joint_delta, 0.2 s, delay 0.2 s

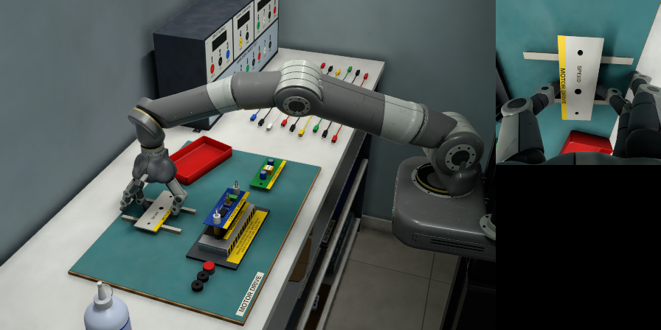R joints -19 63 -25 56 2 77 -20, 779 91 40, 0 0 -100, 100 -10 0, 65, tips 0 -46 176, 30 96 176, 0 43 178, -30 97 176. Torso joints 859. Base. Camera 207 1214 992, 23 -80 -55, -96 -27 -1

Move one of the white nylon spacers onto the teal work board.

R498457492488464566483510t500495500i500522486m500505500r500517490 B500500500
